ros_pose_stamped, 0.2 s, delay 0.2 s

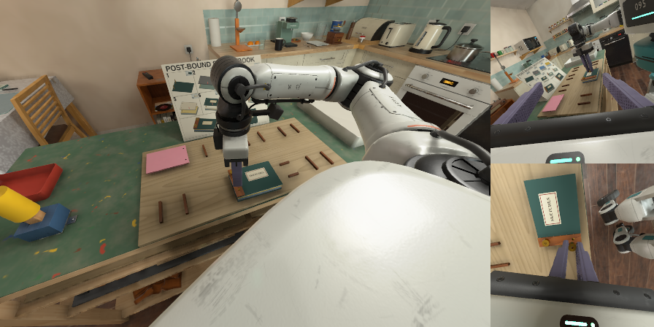R 347 -242 97, 0 0 -100, -76 65 0, 16. L 439 196 251, -4 -100 -7, -96 6 -27, 128. Base. Head -45 46. Camera 127 -56 455, 49 -49 -72, -70 -71 0
right_pose: {position: {x: 0.3465, y: -0.2417, z: 0.0966}, orientation: {x: -0.417, y: 0.909, z: 0.000, w: 0.001}}
right_gripper: {position: 0.0164}
left_pose: {position: {x: 0.4392, y: 0.1955, z: 0.2512}, orientation: {x: 0.428, y: -0.593, z: 0.535, w: 0.423}}
left_gripper: {position: 0.1280}
base: {forward: 0.0000, left: 0.0000, turn_left: 0.000}
head: {pan: -0.779, tilt: 0.804}

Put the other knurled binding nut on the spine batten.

right_pose: {position: {x: 0.3436, y: -0.2424, z: 0.0776}, orientation: {x: -0.449, y: 0.894, z: 0.000, w: 0.001}}
right_gripper: {position: 0.0000}
left_pose: {position: {x: 0.4392, y: 0.1956, z: 0.2512}, orientation: {x: 0.429, y: -0.592, z: 0.536, w: 0.422}}
head: {pan: -0.776, tilt: 0.804}
